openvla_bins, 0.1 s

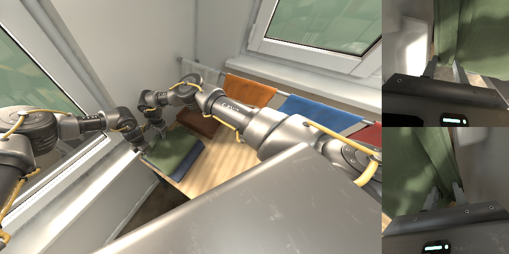R -186 51 795, 0 61 79, -82 -45 35, 36. L -260 145 723, 0 61 79, 82 45 -35, 38. Base. Head -25 53. Camera 725, 0 -61 -79

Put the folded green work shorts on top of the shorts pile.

126 127 129 128 128 128 59 126 127 129 127 128 128 65 128 128 128 128 128
